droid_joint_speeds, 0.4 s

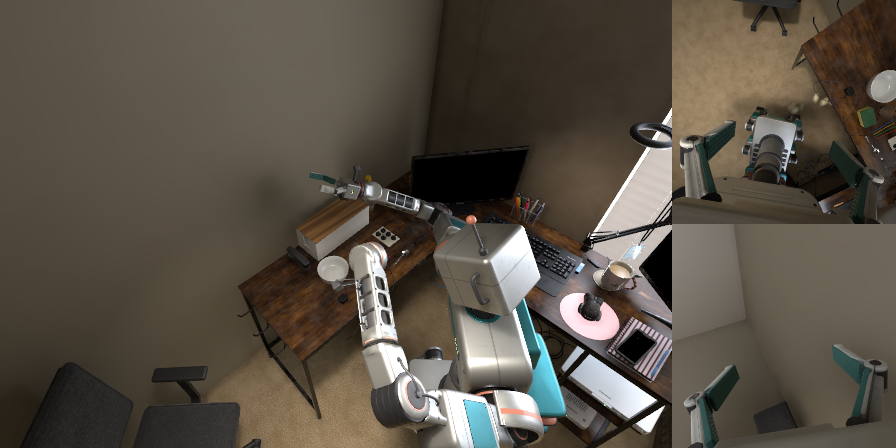R joints 8 64 25 110 -57 7 -33, 633 -544 504, 87 23 44, 38 -88 -30, 144. L joints 141 9 -89 88 -90 121 -139, 419 -11 425, 0 0 -100, 0 -100 0, 144. Torso joints 214. Camera 412 604 1462, 9 -69 -72, -100 -7 -6

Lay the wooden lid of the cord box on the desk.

[0.45, -0.22, -0.74, -0.17, 0.66, -1.08, 0.18, 0.00, 0.00, 0.00, 0.00, 0.00, 0.00, 0.00, 0.00, 0.00, 0.000]
